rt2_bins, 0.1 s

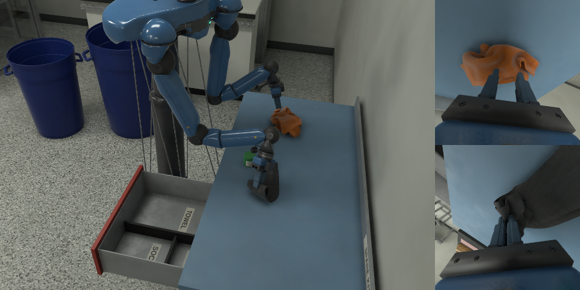R 518 -121 255, 11 -49 -86, 30 84 -44, 8. L 293 411 310, 19 17 -97, -63 78 1, 37. Base. Camera 1107 -1212 1458, -46 63 -63, 79 61 2

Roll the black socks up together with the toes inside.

0 128 134 130 116 124 129 240 128 128 128 128 128 128 154 128 128 128
